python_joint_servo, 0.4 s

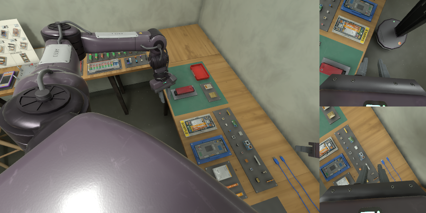R joints 88 65 -100 97 -57 -4 94, 555 -302 1060, 32 17 -93, 45 -89 0, 28. L joints 71 64 -85 96 -74 11 12, 434 270 1013, -12 -34 -93, -95 33 0, 28. Torso joints 889. Base. Camera 110 46 1585, 40 33 -86, 63 -78 0
right.servo_j([1.537, 1.137, -1.737, 1.698, -1.001, -0.065, 1.641])
right.gripper.move(0.028)
left.servo_j([1.242, 1.122, -1.490, 1.683, -1.296, 0.197, 0.207])
left.gripper.move(0.028)
torso.move(0.889)
base.move(0.000, 0.000, 0.000)

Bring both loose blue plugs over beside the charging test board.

right.servo_j([1.498, 1.128, -1.754, 1.631, -0.932, -0.030, 1.520])
right.gripper.move(0.066)
left.servo_j([1.242, 1.120, -1.490, 1.681, -1.296, 0.197, 0.207])
